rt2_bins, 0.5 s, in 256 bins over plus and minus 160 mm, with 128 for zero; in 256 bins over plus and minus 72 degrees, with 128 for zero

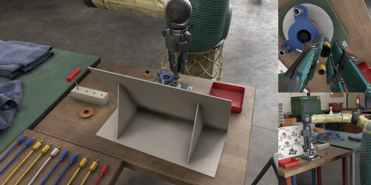R 724 82 116, 0 0 -100, -63 78 1, 17. Camera 1534 289 658, -71 -34 -62, -38 92 -7

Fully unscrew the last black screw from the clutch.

0 128 128 128 128 128 128 182
